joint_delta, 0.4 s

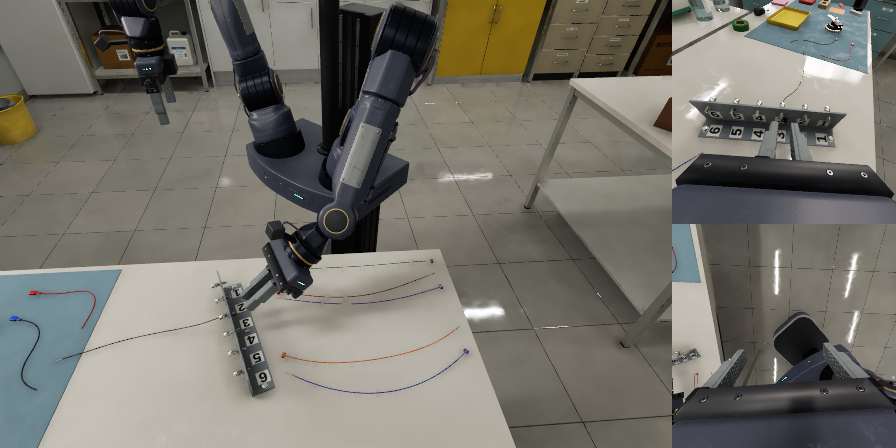R joints -42 11 -18 93 -14 85 64, 388 -133 255, 0 1 -100, -61 -79 0, 110. L joints 25 25 -3 112 87 27 43, 538 306 63, 72 -34 -60, -42 -91 0, 16. Torso joints 480. Camera 767 721 634, -57 -50 -66, -66 75 0

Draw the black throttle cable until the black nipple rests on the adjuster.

R500500500500499500501500 L562563526511679603276500
